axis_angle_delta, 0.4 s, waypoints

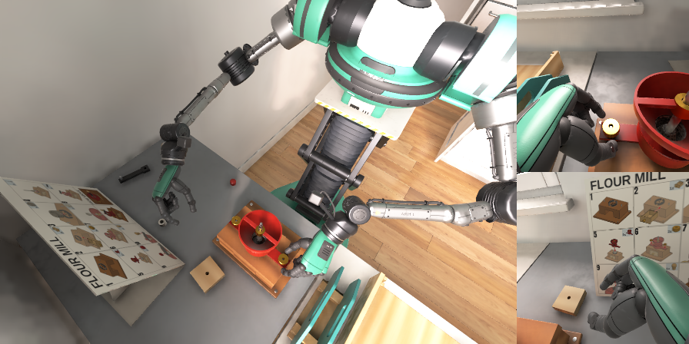R 599 -223 142, 12 70 -70, 99 -17 0, 23, tips 15 20 124, 15 73 125, 6 43 74, -10 40 66, -21 39 60. L 522 65 107, 23 -49 -84, -93 -35 -5, 23, tips 15 -20 124, 15 -73 125, 7 -44 74, -10 -40 66, -21 -39 60. Base. Camera 733 87 775, -48 -30 -82, -59 81 5

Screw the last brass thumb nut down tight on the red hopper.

right gripper: 2.3; thumb: 0.0 -0.1 0.0; index: 0.0 0.1 0.0; middle: 0.0 0.0 0.0; ring: 0.0 0.0 0.0; little: 0.0 0.0 0.0
left position: 0.0 -0.6 0.1; rotation: -0.14 0.06 0.99 18.5; gripper: 2.4; thumb: 0.0 0.0 0.0; index: 0.0 0.0 0.0; middle: 0.0 0.0 0.0; ring: 0.0 0.0 0.0; little: 0.0 0.0 0.0
base: 0.0 0.0 0.0
